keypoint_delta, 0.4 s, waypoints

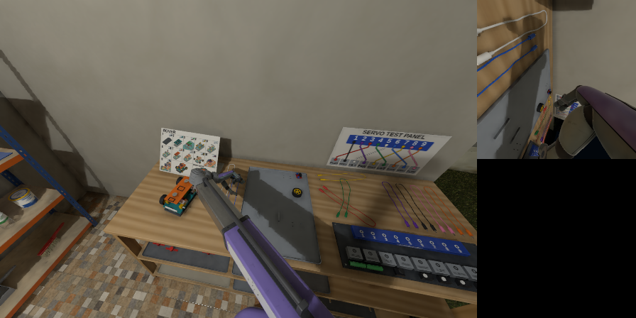R 3 716 605, 78 51 -35, 41 0 91, 72, tips 15 4 122, 23 91 123, 7 91 123, -8 31 78, -18 32 70. Base. Camera 1679, 0 65 76, 100 0 0

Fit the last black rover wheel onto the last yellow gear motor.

R508485499500505500499504511t500498500i500502499m500502500r500500500l500500500 B500500500
